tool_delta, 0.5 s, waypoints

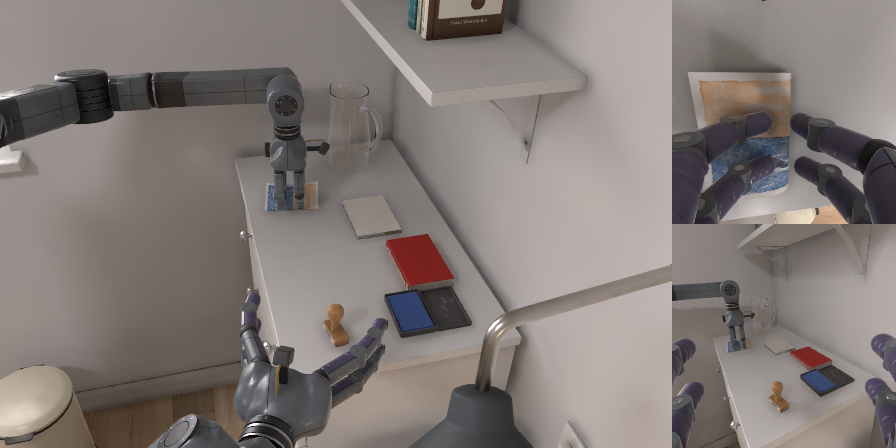R -32 606 591, 24 7 97, 97 4 -24, 151, tips 22 -87 176, 22 87 176, -22 87 176, -22 -87 176. L -111 836 1239, 0 100 2, 3 2 -100, 14, tips 22 14 176, 22 -20 175, -22 -17 176, -22 19 176. Camera 867, 0 59 81, 100 0 0

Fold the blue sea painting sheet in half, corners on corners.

R500500500 L499493513498500500486t500491500i500507500m500509500r500493500
